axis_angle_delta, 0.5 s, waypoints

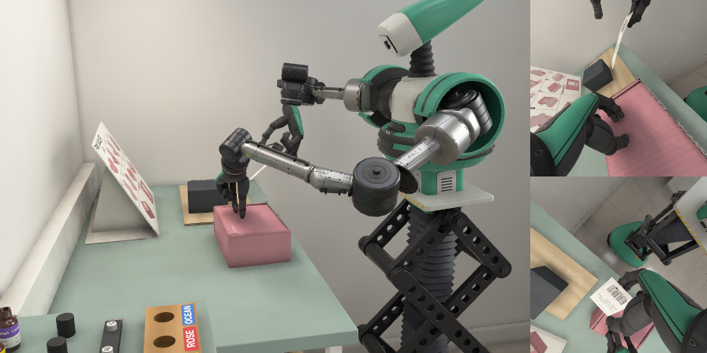R 408 -127 1076, 71 9 -70, -70 -3 -71, 52, tips 15 15 124, 24 83 125, 6 79 125, -10 40 66, -22 39 60. L 521 25 954, -6 -1 -100, -4 100 -1, 30, tips 15 -25 124, 24 -70 126, 6 -69 125, -10 -40 66, -21 -39 60. Base. Camera 685 1295 1377, -17 -95 -25, -98 18 -1

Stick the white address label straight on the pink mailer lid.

right position: 0.0 0.1 0.0; rotation: -0.88 0.05 -0.47 0.3; gripper: 5.0; thumb: 0.0 0.0 0.0; index: 0.0 -0.4 0.1; middle: 0.0 0.0 0.0; ring: 0.0 0.0 -0.1; little: 0.0 0.0 0.0
left position: -2.8 0.0 -0.2; rotation: 0.51 0.85 -0.14 0.4; gripper: 3.3; thumb: 0.0 0.2 0.0; index: 0.0 -0.1 0.0; middle: 0.0 -0.2 0.1; ring: 0.0 0.0 0.0; little: 0.0 0.0 0.0
base: 0.0 0.0 0.0
